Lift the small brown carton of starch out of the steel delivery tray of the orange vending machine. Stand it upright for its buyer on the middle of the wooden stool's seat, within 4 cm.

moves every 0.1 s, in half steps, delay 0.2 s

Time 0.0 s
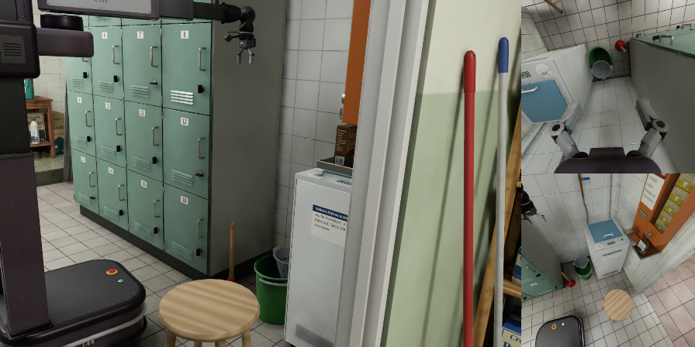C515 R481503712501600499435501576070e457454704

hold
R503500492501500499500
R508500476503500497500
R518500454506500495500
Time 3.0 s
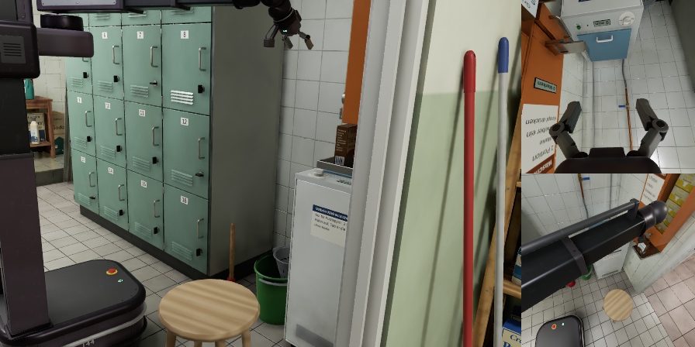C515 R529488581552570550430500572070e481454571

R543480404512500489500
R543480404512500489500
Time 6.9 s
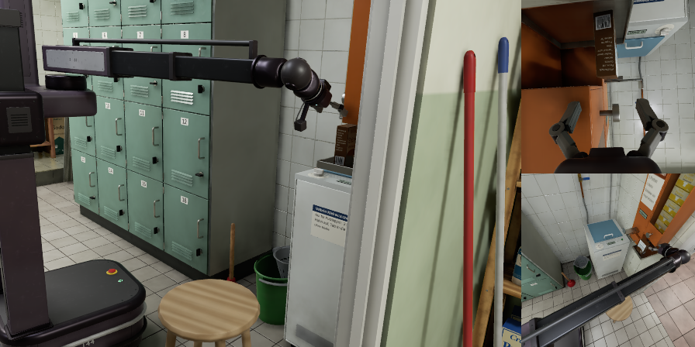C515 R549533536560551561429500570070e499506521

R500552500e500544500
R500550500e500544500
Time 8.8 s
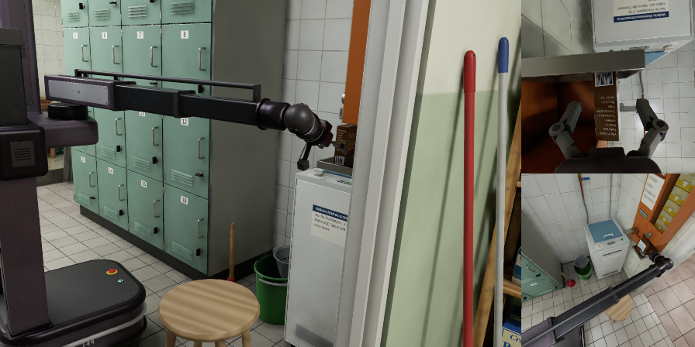C515 R554558542561550562429500570070e503533525

R527500530
R522500524
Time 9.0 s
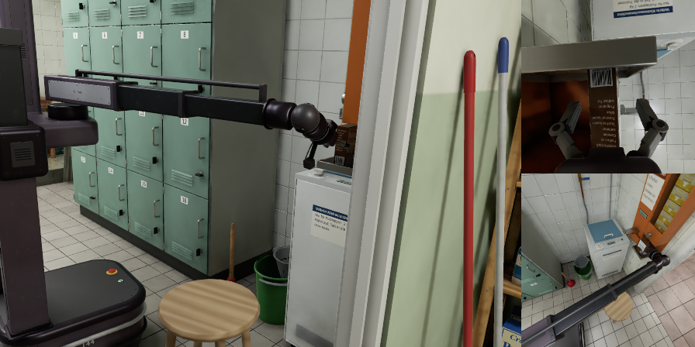C515 R558558547561550562429500570070e507533530

R512500513500498500500
hold
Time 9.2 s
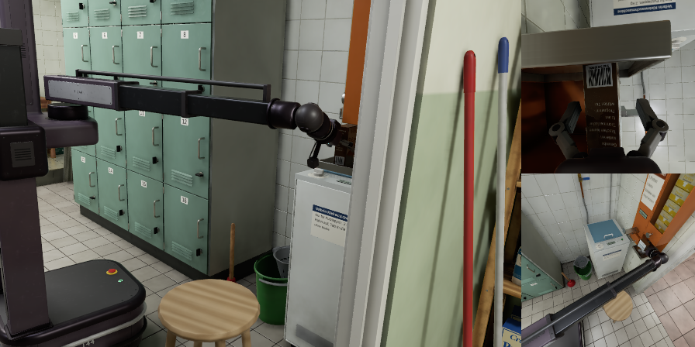C515 R561558550561550562429500570070e510533533

R500498500500500500500
R500498500
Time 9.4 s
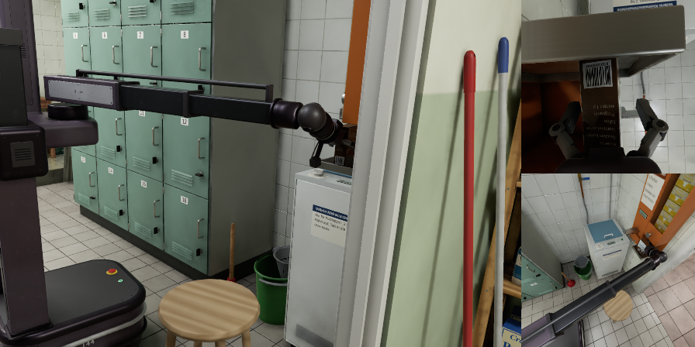C515 R562558551560550562428500570070e512533534

R500500500500500500463
hold
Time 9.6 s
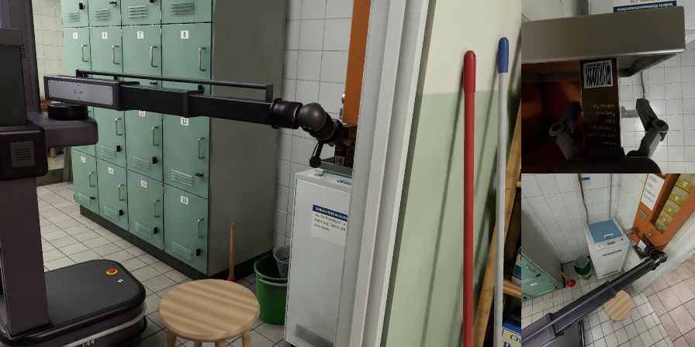C515 R562558551560550562428500570070e512533534

hold
hold
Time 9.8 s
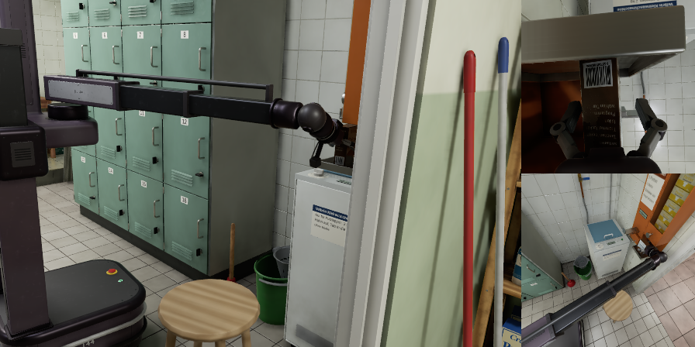C515 R562558551560550562428500570066e512533534

hold
hold
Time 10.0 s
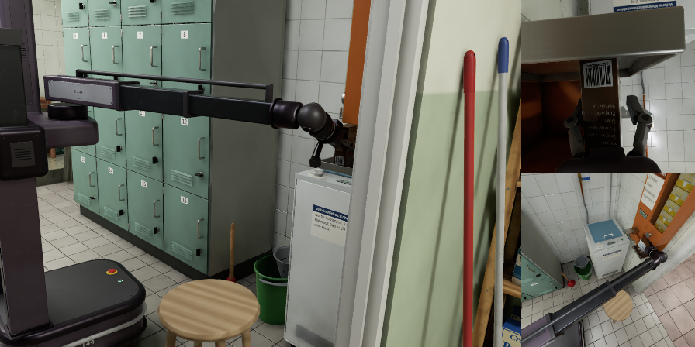C515 R562558551560550562428500570043e512533534

R500498500500500500492
R493486498506500495500
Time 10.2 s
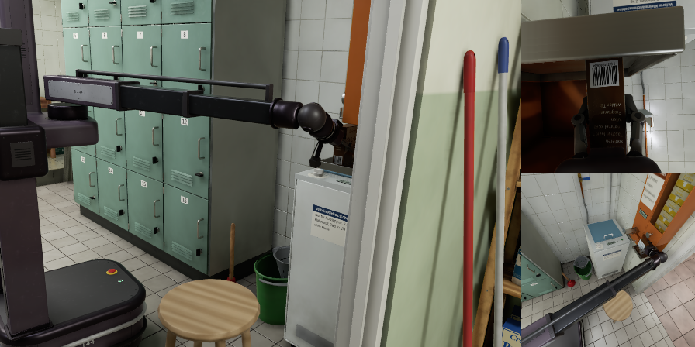C515 R562558551560550562428500570037e512533534

R485474495512500489500
R471464486516500485504
